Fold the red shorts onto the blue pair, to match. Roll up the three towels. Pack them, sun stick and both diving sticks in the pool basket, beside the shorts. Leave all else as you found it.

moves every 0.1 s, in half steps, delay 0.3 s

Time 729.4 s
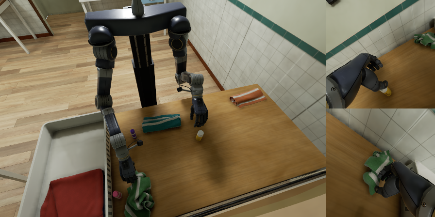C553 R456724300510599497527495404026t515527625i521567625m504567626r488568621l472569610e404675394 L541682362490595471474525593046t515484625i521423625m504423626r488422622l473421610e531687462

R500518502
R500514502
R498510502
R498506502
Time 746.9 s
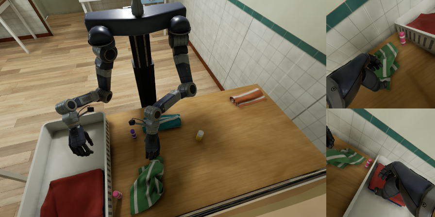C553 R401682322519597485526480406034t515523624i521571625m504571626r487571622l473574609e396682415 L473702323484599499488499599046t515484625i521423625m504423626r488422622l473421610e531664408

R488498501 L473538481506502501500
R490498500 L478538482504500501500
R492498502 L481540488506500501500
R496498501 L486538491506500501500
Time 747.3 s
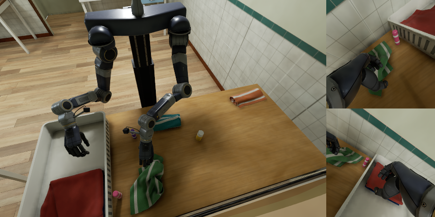C553 R398682321519597484526479406034t515523624i521571625m504571626r487571622l473574609e395682414 L465711318483598504490494599046t515484625i521423625m504423626r488422622l473421610e523660403

L495522495502500502500
L500506502
hold
hold
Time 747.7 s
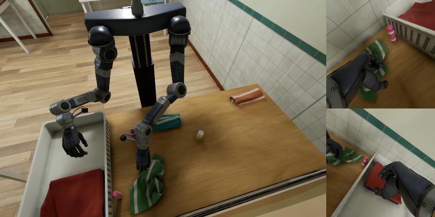C553 R396682321519597484526479406034t515523624i521571625m504571626r487571622l473574609e394681414 L462718315482598509490489599046t515484625i521423625m504423626r488422622l473421610e516657401

R501498504
hold
R501498504 L502500502
hold
L502498502
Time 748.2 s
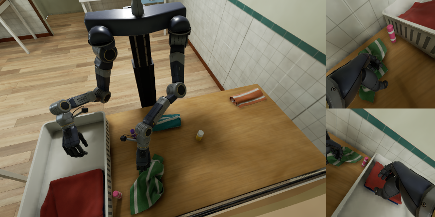C553 R396682321519597484526479406034t515523624i521571625m504571626r487571622l473574609e394681414 L462719315482598508490490599046t515484625i521423625m504423626r488422622l473421610e516657401

R503498503
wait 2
L503508503
L503518503
L501524504
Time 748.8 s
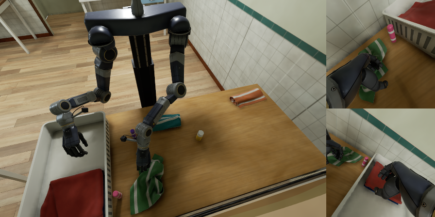C553 R396682321519597484526479406034t515523624i521571625m504571626r487571622l473574609e394681414 L462719315482598508490490599046t515484625i521423625m504423626r488422622l473421610e516657401

L499522504
L501522504
L503522503
L501522504
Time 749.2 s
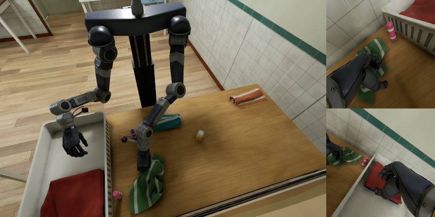C553 R396682321519597484526479406034t515523624i521571625m504571626r487571622l473574609e394681414 L462723315482598509490490599046t515484625i521423625m504423626r488422622l473421610e514658401

L501520504
hold
L503500503
Ll500499500
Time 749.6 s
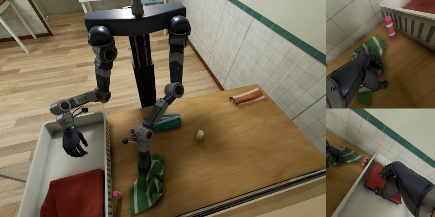C553 R396682321519597484526479406034t515523624i521571625m504571626r487571622l473574609e394681414 L462729315482598509490490599046t515484625i521423625m504423626r488422622l473421610e512658402

hold
Ll500499499
L501500504
hold
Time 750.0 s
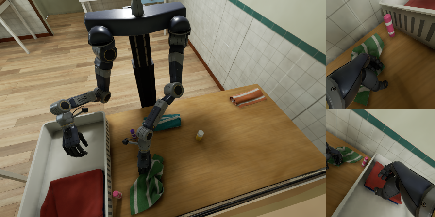C553 R396682321519597484526479406034t515523624i521571625m504571626r487571622l473574609e394681414 L462729315482598508490490599046t515484625i521423625m504423626r488422622l473420609e512658402

L501502504
Ll500500501
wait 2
Ll500501500
hold
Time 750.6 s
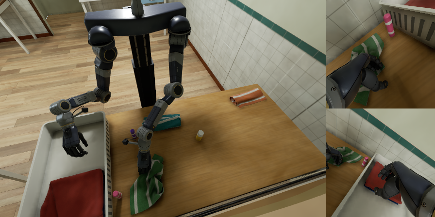C553 R396682321519597484526479406034t515523624i521571625m504571626r487571622l473574609e394681414 L462730315482598508490490599046t515484625i521423625m504423625r488422622l473420609e512658402

Lr500501500
hold
L501500506
L504500518
L506500529
L510500535m500501500r500500499
L510500537502502502500
L508500537
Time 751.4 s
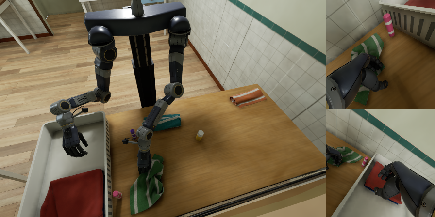C553 R396682321519597484526479406034t515523624i521571625m504571626r487571622l473574609e394681414 L462730317482598508490490599046t515484625i521423625m504423625r488422622l473421609e515661404

L508500537
L508500537
L510500535r500500501
L510500535m499500500
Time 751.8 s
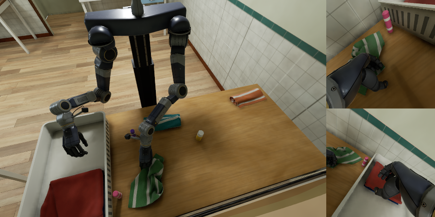C553 R396682321519597484526479406034t515523624i521571625m504571626r487571622l473574609e394681414 L464730325482598509491489599046t515484625i521423625m504423625r488422621l473421609e521667409

L508500535
L508500535
L508502537
L508502537
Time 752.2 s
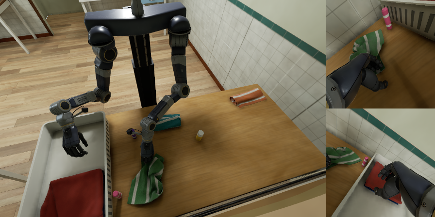C553 R396682321519597484526479406034t515523624i521571625m504571626r487571622l473574609e394681414 L465730332482598509491489599046t515484625i521423625m504423625r488422622l473421609e525671415

L510500535
L508500535r500501500e515512521
L508502535m501500500
L508502535
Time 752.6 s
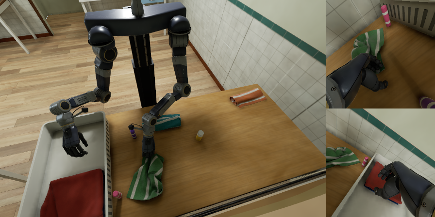C553 R396682321519597484526479406034t515523624i521571625m504571626r487571622l473574609e394681414 L467730339481598509491490599046t515484625i521423625m503423625r488422622l473421609e528676421

L508500535
L510500537
L508502537r499502499
L508502535
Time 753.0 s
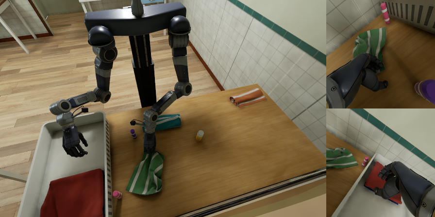C553 R396682321519597484526479406034t515523624i521571625m504571626r487571622l473574609e394681414 L468730346482598509491490599046t515484625i521423625m504423625r488422622l473421609e530679427

L507500531
L505500521
Lr501500500
Lr501499501
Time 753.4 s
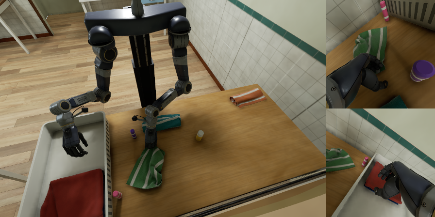C553 R396682321519597484526479406034t515523624i521571625m504571626r487571622l473574609e394681414 L470730354481598509491489599046t515484625i521423625m504423625r487423621l473421609e531682434

Lm499500500
hold
Rt500503500i500496500m500495500r500496500l500496500 L502498502t500495500i500504500m500504500r500504500l500503500
Rt500504500i500495500 L502492502t500489500i500511500m500511500r500511500l500511500
Rl500496500 L502482502t501492499i500504500m500502500r500506500l500506500
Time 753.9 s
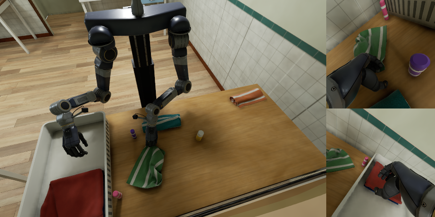C553 R396682321519597484526479406034t515523624i521571625m504571626r487571622l473574609e394681414 L470730355482598509491489599046t515484625i521423625m504423625r488423622l473421609e531682435

R502498502 L502470500t500498500i500502500m500501500l500501500
R506498501t500507499i500496499m500498499r500499500 L503460497t500498500i500502500m500501500r500505500l500505500
R516500499t499500500i500499500m500499500 L505448493t501487497i499509498m500506499r500506500
R523502495t500504499i500497499m500499499 L508436488t500498500i500503500m500503500r500503500l500502500
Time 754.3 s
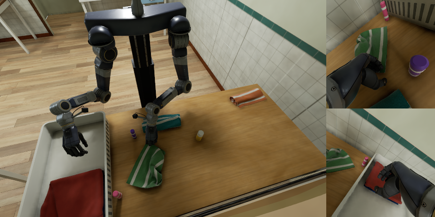C553 R396682321519597484526479406025t515526624i521567625m504566625r487567622l473569609e394681414 L470726355482598509491489599031t515475624i521429625m504428625r488430622l473428609e531682435

R529504492t500498500i500502500m500501500e500500500 L512434481t500496499i500502500m500501500l500499500e512480463
R535506490 L514438479t501490497i500506499m500503499
R537506490500496502500t500498501 L512448481498494498500t500499500i500501500m500501500
R539506490500490502500 L511460483495486497500t499506502i500498501m500501501
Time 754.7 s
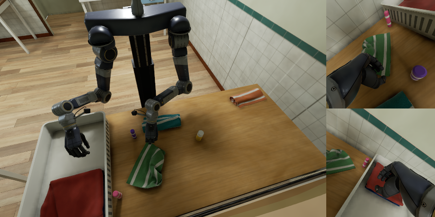C553 R401683319519597484526479406020t515530623i521564625m504565625r487566622l473569609e395682414 L472713352482598509491489599022t515470624i521434625m504432625r488434622l473431610e533679429

R538506488498486502500 L513468483492480493500
R544506486498486502500 L514470481490478492500
R550508485500486502500 L514472481490478494500i500499500
R553510482500484502500 L516474480492476493500
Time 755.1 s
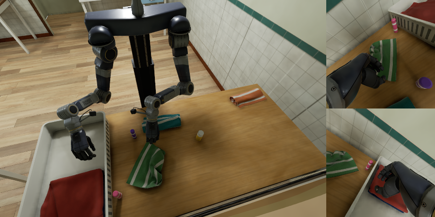C553 R409684316519597485533480408023t515528624i521566625m504566625r487566622l473569609e395681412 L474704347484599504482493598022t515471624i521435626m504434625r488434622l473431610e533676423

R557510481498484502500 L518476480492476492500
R561510481498484502500 L518478478490478492500
R565510480500484502500 L518480478490478492500
R569510477500486502500 L520482477490478492500
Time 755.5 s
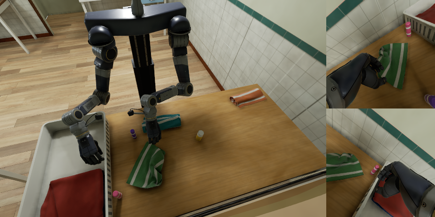C553 R421687312519597488544480412023t515528624i521566625m504566625r487566622l473569609e395680407 L478698342489599495464501593023t515472625i521434626m504434626r488434622l473431610e530674419

R573512476498486502500 L521484475490478492500
R576514475498484502500 L521488475492476493500
R580516472500484502500 L521492473492476493500
R576514473498486502500 L521494475490480492500e491482477
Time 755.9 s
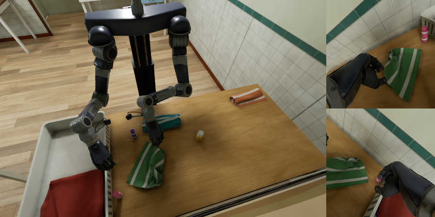C553 R436690306518598490554482418023t515528624i521566625m504566625r487566622l473569609e397677400 L482694336497599487449510585023t515472625i521434626m504434626r488434622l473431610e528671414

R548506485 L514496487493488495500
R516500499
R501496504500500500500 L501498504
hold
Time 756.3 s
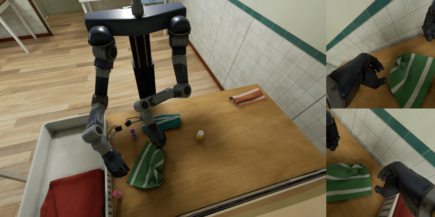C553 R451693301517598492562483424023t515528624i521566625m504566625r487566622l473569609e400673392 L486693330504598481438517576023t515472625i521434626m504434626r488434622l473431610e526668410

hold
hold
hold
hold
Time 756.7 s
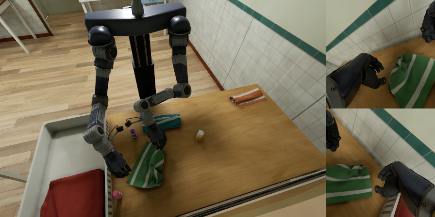C553 R450693301517598492563483424023t515528624i521566625m504566625r487566622l473569609e400673392 L486693330504598481438517576023t515472625i521434626m504434626r488434622l473431610e526668410

R503500503 L503500503
hold
R502498502
hold
hold
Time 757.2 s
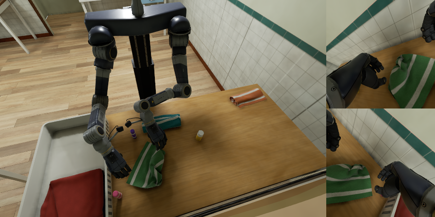C553 R451693301518598492562483424023t515528624i521566625m504566625r487566622l473569609e400673392 L487693330504598481438517576023t515472625i521434626m504434626r488434622l473431610e526668410

B499498502
B497491508
B495481517
B493471527
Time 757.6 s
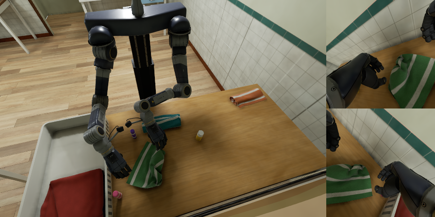C553 R451693301518598492563483424023t515528624i521566625m504566625r487566622l473569609e400673392 L487694330504598481438517576023t515472625i521434626m504434626r488434622l473431610e526668411

B491463535
B489456541
B487449547
B487444552
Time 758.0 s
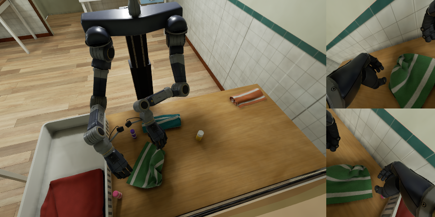C553 R452693300518598493567483428023t515528624i521566625m504566625r487566622l473569609e394673387 L486693332505598481433517572023t515472625i521434626m504434626r488434622l473431610e518668415

B486441555
R498500500 B486440556
B486440556
B487442554
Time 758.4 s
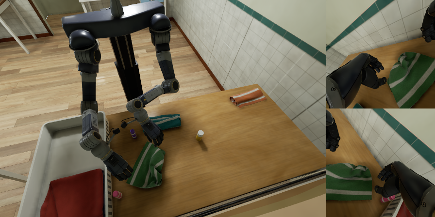C553 R453693299519598496577483439023t515528624i521566625m504566625r487566622l473569609e382673375 L482693335508598482423517561023t515472625i521434626m504434626r488434622l473431610e500668423

B487445551
B488450547
B489456541
B491463534
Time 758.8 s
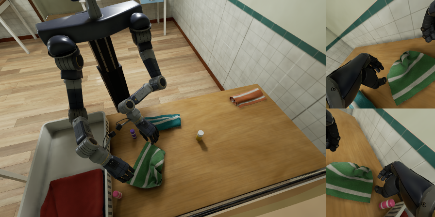C553 R454693297519598500587483453023t515528624i521566625m504566625r487566622l473569609e372673361 L476693338511598484414517547023t515472625i521434626m504434626r488434622l473431610e480668427

B493472526
B495482518
B497492508
L503498505
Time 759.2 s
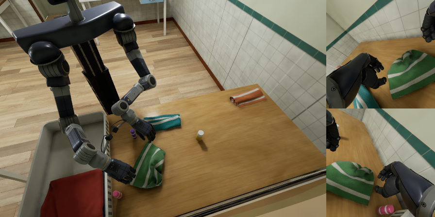C553 R455693296519598502592483464023t515528624i521566625m504566625r487566622l473569609e367673351 L473693339513598485409517537023t515472625i521434626m504434626r488434622l473431610e467668429

hold
hold
hold
hold
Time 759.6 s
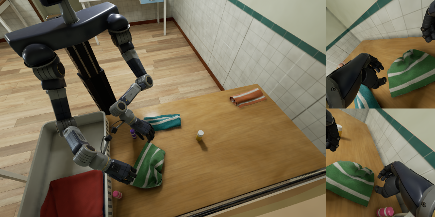C553 R456693296519598502592483466023t515528624i521566625m504566625r487566622l473569609e366673350 L472693340513598485408517534023t515472625i521434626m504434626r488434622l473431610e466668429

hold
hold
hold
R501520504500500502500t500494500i500506500m500506500r500506500l500506500 L501520504500500502500t500505500i500495500m500495500r500495500l500495500
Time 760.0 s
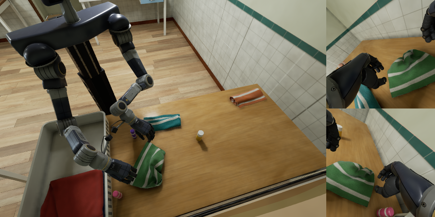C553 R456693296519598502592483466023t515528624i521566625m504566625r487566622l473569609e366673350 L472693339513598486408517535023t515472625i521434626m504434626r488434622l473431610e465668429

R499542504 L500542502t500506500i500494500m500494500r500494500l500494500
R499548504500502502500 L500548502500502502500
R500546502501502504500 L500546502501502504500
R501548504 L501548504
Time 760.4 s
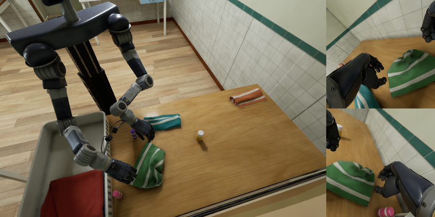C553 R456696296518598503592484466030t515525624i521570625m504569625r487570622l473572609e366674351 L472697340512598486408516535029t514475625i521431626m504431626r488431622l473428610e465669430

R499548504501502504500 L501548504501502504500
R499548504 L501548504501502504500
R499548504500500502500 L503548503501500504500
R499548504501502504500 L500548502
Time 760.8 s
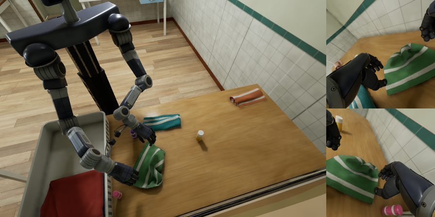C553 R456708297516599504592486465035t515522624i521572625m504572625r487572622l473575609e367676353 L472708340510599487408514536035t514478625i521428626m504428626r488428622l473425610e463672432

R500544502 L500544502500502502500
R500526502 L501526504500502502500
hold
hold
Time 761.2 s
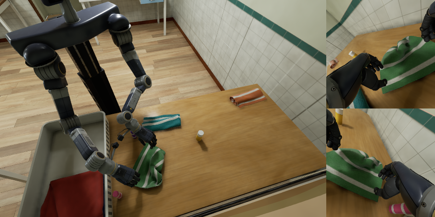C553 R455719297513599504592489463035t515522624i521572625m504572625r487572622l473575609e368677355 L472719340507599488408511536035t514478625i521428626m504428626r488428622l473425610e461673434

hold
hold
hold
hold
L498496500
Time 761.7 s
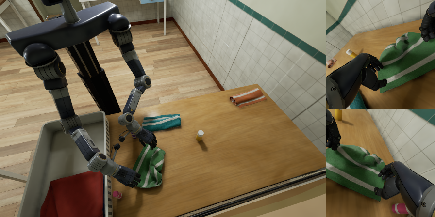C553 R456721297513599504592489463035t515522624i521572625m504572625r487572622l473575609e368677355 L473721340506599488408510537035t514478625i521428626m504428626r488428622l473425610e461673434

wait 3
R499510504500500502500 L501512504500500502500
R498522502501500504500 L501524504e503496495
R500524502 L500526502502500502500
R500520502500500502500 L502522502502500502500
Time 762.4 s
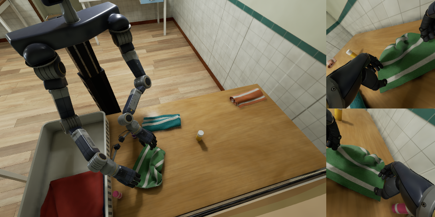C553 R455721297513599504592489463035t515522624i521572625m504572625r487572622l473575609e368677355 L472721340506599488408510537035t514478625i521428626m504428626r488428622l473425610e461673434

R498518502500500502500 L500518502500500502500
R498514502 L498516502
R499514504 L499514504
R501512504 L499512504
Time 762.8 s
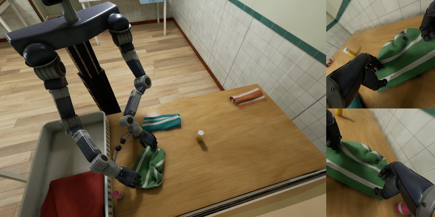C553 R455727297511599505593492463035t515522624i521572625m504572625r487572622l473575609e369676355 L473727340505599489407508537035t514478625i521428626m504428626r488428622l473425610e461673433

R500506502 L500506502
hold
hold
Lt501500500
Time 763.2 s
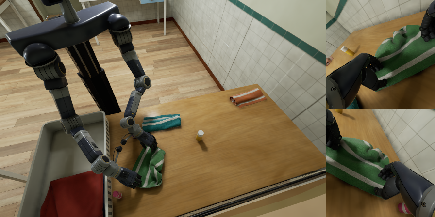C553 R455730297511599505593492463035t515522624i521572625m504572625r487572622l473575609e369677355 L472730340504599489407508537035t514478625i521428626m504428626r488428622l473425610e461673433

hold
R500500502 L500502502
R500504502 L500506502
R501506504 L500506502
R501506504 L500508502
R501508504
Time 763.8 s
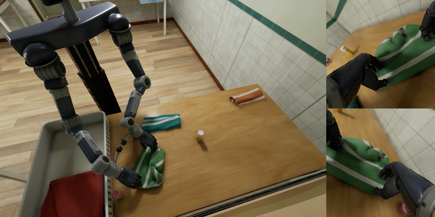C553 R455730297511599505593492463035t515522624i521572625m504572625r487572622l473575609e369676355 L473730340504599489407508537035t515478625i521428626m504428626r488428622l473425610e461673433

hold
hold
Rt500505500i500497500m500496500r500495500l500496500 Lt500495500i500506500m500506500r500506500l500504500
R499510504
